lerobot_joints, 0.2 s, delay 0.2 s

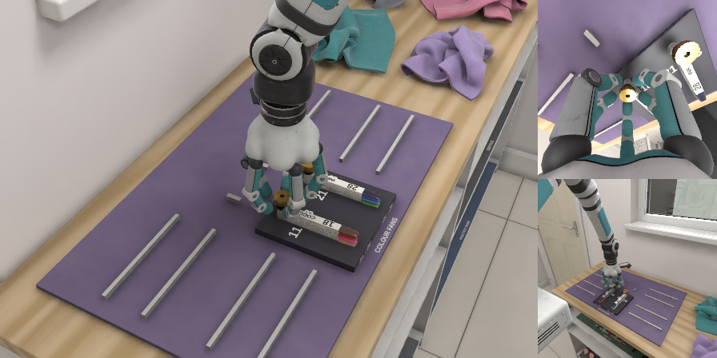R joints -5 46 107 0 27 -165, 556 48 62, 0 0 -100, -98 18 0, 37, tips 0 -26 147, 25 -8 147, 16 21 147, -16 22 147, -25 -8 147. Torso joints 753. Base. Camera 301 686 713, 30 -68 -67, -92 -40 1
{"j1.pos": -5.4, "j2.pos": 45.9, "j3.pos": 107.3, "j4.pos": 0.2, "j5.pos": 27.0, "j6.pos": -164.6, "grip.pos": 23, "thumb_x.pos": 0.0, "thumb_y.pos": -26.3, "thumb_z.pos": 146.8, "index_x.pos": 25.0, "index_y.pos": -8.2, "index_z.pos": 147.0, "middle_x.pos": 15.7, "middle_y.pos": 21.2, "middle_z.pos": 146.8, "ring_x.pos": -15.5, "ring_y.pos": 21.5, "ring_z.pos": 146.9, "little_x.pos": -25.0, "little_y.pos": -7.9, "little_z.pos": 147.0, "t1.pos": 753.0, "forward.pos": 0.0, "left.pos": 0.0, "turn_left.pos": 0.0}

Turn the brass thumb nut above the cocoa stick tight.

{"j1.pos": -5.4, "j2.pos": 45.9, "j3.pos": 107.3, "j4.pos": 0.2, "j5.pos": 26.9, "j6.pos": -164.5, "grip.pos": 13, "thumb_x.pos": 0.0, "thumb_y.pos": -17.3, "thumb_z.pos": 146.9, "index_x.pos": 16.5, "index_y.pos": -5.4, "index_z.pos": 147.2, "middle_x.pos": 10.4, "middle_y.pos": 14.4, "middle_z.pos": 147.0, "ring_x.pos": -10.2, "ring_y.pos": 14.5, "ring_z.pos": 147.1, "little_x.pos": -16.4, "little_y.pos": -5.1, "little_z.pos": 147.2, "t1.pos": 753.0, "forward.pos": 0.0, "left.pos": 0.0, "turn_left.pos": 0.0}
